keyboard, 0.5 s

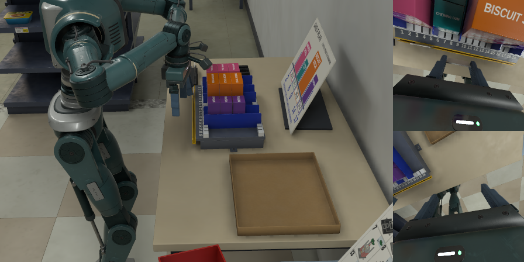R -66 696 1330, 0 100 0, -17 0 -99, 102. L -45 822 1681, 21 98 0, 0 0 -100, 54. Base. Camera 1797, -1 51 86, 100 3 0

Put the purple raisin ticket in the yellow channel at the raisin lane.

L> d12 f18 s112 x3
